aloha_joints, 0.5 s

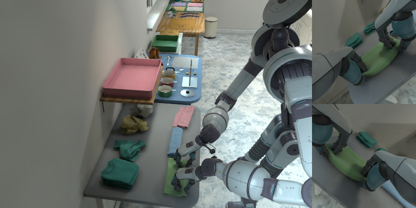R joints 38 9 -73 105 -13 -85 64, 474 209 764, 9 0 -100, 98 18 9, 17, tips 22 37 153, 30 75 155, 6 74 154. L joints -5 65 -19 120 15 -38 47, 468 369 764, 9 0 -100, -98 16 -9, 13, tips 22 -41 154, 30 -74 156, 6 -74 155. Torso joints 535. Base. Camera 456 1285 1892, 13 -82 -56, -99 -15 -1
[-0.079, 1.128, -0.340, 2.099, 0.266, -0.671, 0.820, 0.11, 0.022, -0.041, 0.154, 0.030, -0.074, 0.156, 0.006, -0.074, 0.155, 0.658, 0.162, -1.269, 1.833, -0.223, -1.481, 1.111, 0.14, 0.022, 0.037, 0.153, 0.030, 0.075, 0.155, 0.006, 0.074, 0.154, 0.535, 0.000, 0.000, 0.000]

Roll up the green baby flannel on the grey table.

[-0.078, 1.128, -0.343, 2.096, 0.268, -0.672, 0.819, 0.00, 0.022, -0.050, 0.153, 0.030, -0.069, 0.154, 0.006, -0.064, 0.154, 0.659, 0.161, -1.269, 1.831, -0.221, -1.482, 1.110, 0.00, 0.022, 0.045, 0.153, 0.030, 0.064, 0.154, 0.006, 0.065, 0.155, 0.535, 0.000, 0.000, 0.000]
